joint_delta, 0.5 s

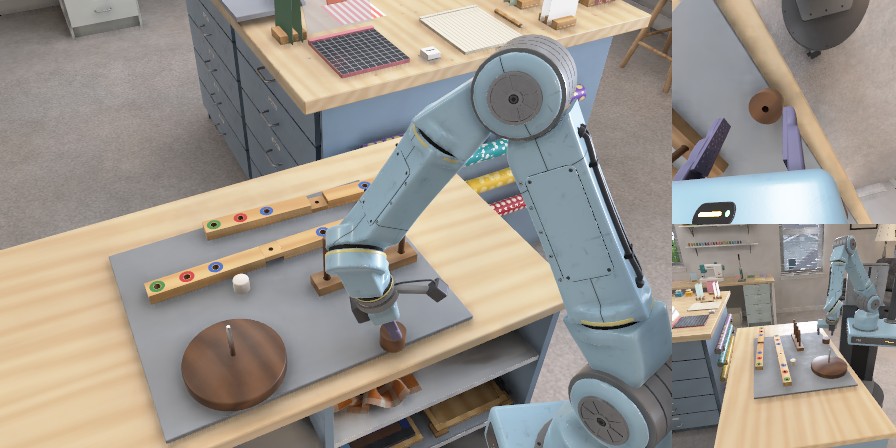R joints 56 29 27 128 -46 55 -20, 317 -220 75, -33 -1 -94, -2 100 0, 66. Torso joints 497. Base. Camera 458 428 882, -6 -75 -66, -100 9 -1

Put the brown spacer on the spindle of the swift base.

R491548481508471454545489 B500500500
